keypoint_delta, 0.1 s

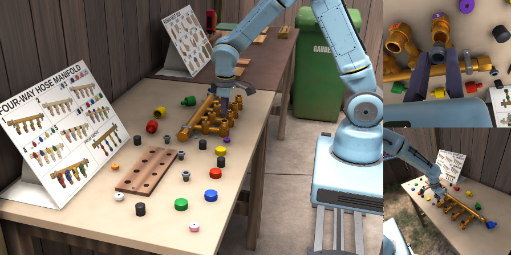R 104 561 1294, -1 100 0, -30 0 -95, 22. Camera 662, 0 44 90, 100 0 0

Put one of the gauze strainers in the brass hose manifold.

R501502500496500492502500508
